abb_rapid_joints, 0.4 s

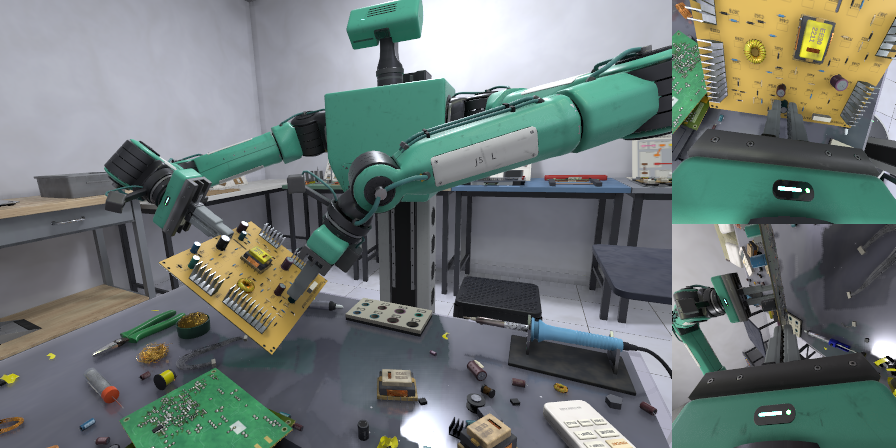R joints 65 48 -62 94 119 -71 28, 593 -141 201, -14 79 -60, 9 -59 -80, 2. L joints 90 34 -105 100 101 -39 -21, 598 8 125, 9 -60 -79, -99 -17 1, 11. Torso joints 569. Base. Camera 1018 289 333, -88 -43 -21, -43 90 -5
T_ROB_R: MoveAbsJ [64.6,47.5,-62.5,94.5,119.4,-71.3,28.0], vmax, fine, tool0;
T_ROB_R: g_MoveTo 2.4;
T_ROB_L: MoveAbsJ [90.4,33.6,-104.8,100.1,101.3,-39.4,-21.1], vmax, fine, tool0;
T_ROB_L: g_MoveTo 10.5;
Set_torso [568.9];
Set_base [0.0,0.0,0.0];

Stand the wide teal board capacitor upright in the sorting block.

T_ROB_R: MoveAbsJ [64.4,47.7,-62.2,94.5,119.8,-71.1,27.7], vmax, fine, tool0;
T_ROB_R: g_MoveTo 0.0;
T_ROB_L: MoveAbsJ [90.7,34.3,-104.5,100.6,101.7,-40.0,-21.4], vmax, fine, tool0;
T_ROB_L: g_MoveTo 0.0;
